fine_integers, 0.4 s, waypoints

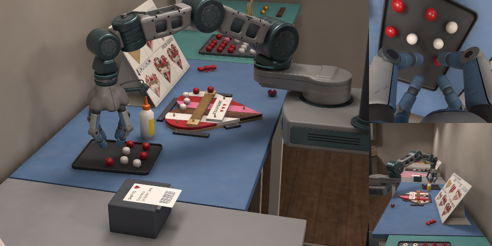R 599 352 76, -1 -1 -100, 33 94 -1, 39, tips 0 -29 157, 29 0 157, 0 29 157, -29 0 157. Base. Camera 2 1707 783, 25 -87 -41, -96 -27 -1
59875,35205,7561,-5301,-30897,115,3942,0,-2908,15700,2940,0,15729,0,2934,15750,-2925,0,15737,0,0,0

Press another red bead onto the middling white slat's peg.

59865,37217,6635,-5041,-31001,19,3915,0,-2913,15697,2950,0,15724,0,2910,15729,-2974,0,15706,9,-1,0
